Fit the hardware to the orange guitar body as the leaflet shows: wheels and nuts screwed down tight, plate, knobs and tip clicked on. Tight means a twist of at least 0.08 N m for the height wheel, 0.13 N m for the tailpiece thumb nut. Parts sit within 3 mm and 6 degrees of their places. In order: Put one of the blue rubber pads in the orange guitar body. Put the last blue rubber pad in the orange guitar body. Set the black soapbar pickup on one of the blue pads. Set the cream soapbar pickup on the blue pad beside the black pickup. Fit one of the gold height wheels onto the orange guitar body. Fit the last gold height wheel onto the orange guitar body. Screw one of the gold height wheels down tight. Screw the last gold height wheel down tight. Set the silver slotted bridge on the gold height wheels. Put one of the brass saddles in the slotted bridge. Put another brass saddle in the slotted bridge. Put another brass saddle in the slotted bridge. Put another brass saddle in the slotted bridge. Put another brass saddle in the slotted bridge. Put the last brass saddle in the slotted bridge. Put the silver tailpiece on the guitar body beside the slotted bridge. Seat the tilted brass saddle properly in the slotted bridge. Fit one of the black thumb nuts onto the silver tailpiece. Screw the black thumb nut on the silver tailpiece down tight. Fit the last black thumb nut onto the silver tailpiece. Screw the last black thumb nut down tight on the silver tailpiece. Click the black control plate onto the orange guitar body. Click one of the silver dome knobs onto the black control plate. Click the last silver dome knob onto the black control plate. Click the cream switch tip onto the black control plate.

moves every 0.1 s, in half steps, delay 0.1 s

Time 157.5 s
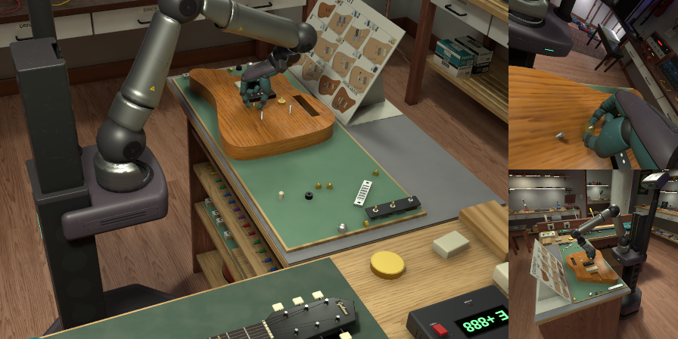C535 R504724642499600500404499527006t515532624i515562625m507543572r490540563l479539557e460638604

R498496496500604498500m500500497r500500497l500500498
R498498496502628500500m500500497r500500497l500500498
R500498496502634500500
R500498496502636500500m500500497r500501498l500501498
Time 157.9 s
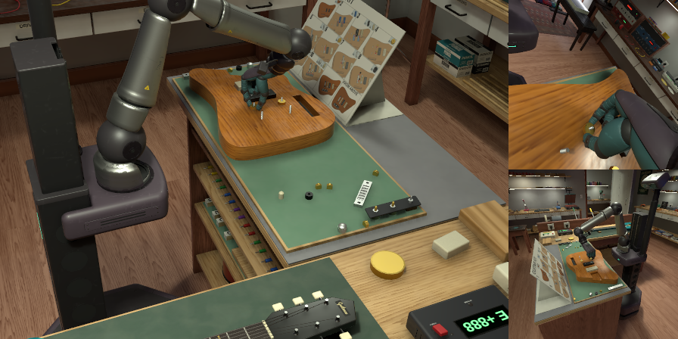C535 R504724642500600500427500568006t515531624i515562625m507544568r491540560l479539554e453634598

R498498496500636498500
R498498496500636498500m500500497r499501498l500501498
R498496496502626498500
R498498496502606498500
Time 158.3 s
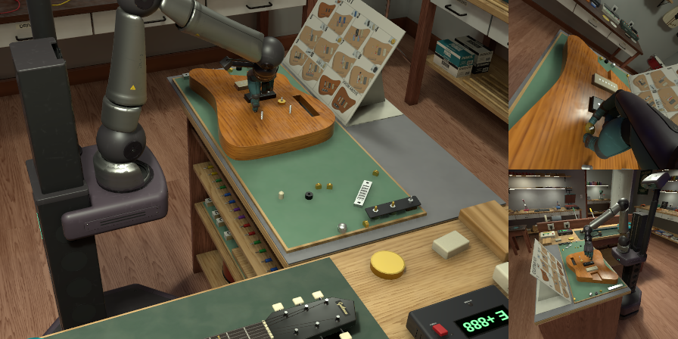C535 R504724642500600500497500600006t514531624i515562625m507544565r490541557l479540552e438628588

R498498496500588498500t503508499m499501499r500502499l500501499
R498498498500578498500
R498498498500568498500
R498498498500560498500
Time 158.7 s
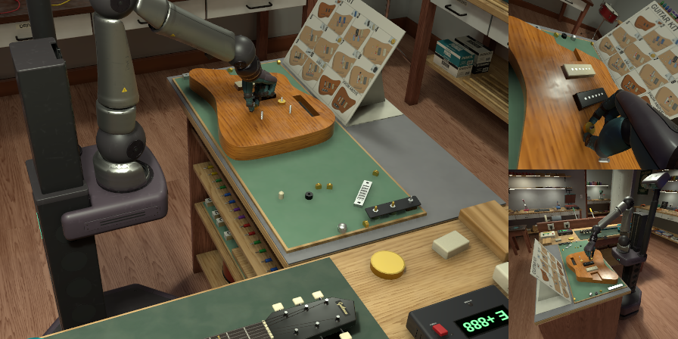C535 R504724642500600500552500585006t515532624i515563625m506544563r490542556l478541551e427626580

R498498500500554498500
R498498500500552498500
R498498500500550498500
R498498500500552498500
